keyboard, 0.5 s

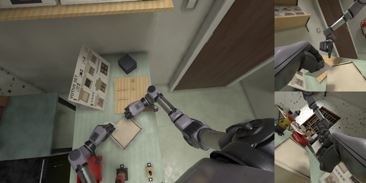R -62 844 150, -62 74 -27, -54 -65 -53, 0, tips 21 44 81, 20 47 124, 5 43 74, -11 40 67, -27 38 60. L -147 810 72, 48 79 37, -33 56 -76, 0, tips 15 -41 124, 21 -53 125, 5 -53 124, -12 -43 56, -28 -40 51. Base. Camera 990, 0 93 36, 100 0 0

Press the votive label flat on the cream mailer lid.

R> a3 f4 w6 i1 j1 L> d79 f27 s22 i18 e6 j3
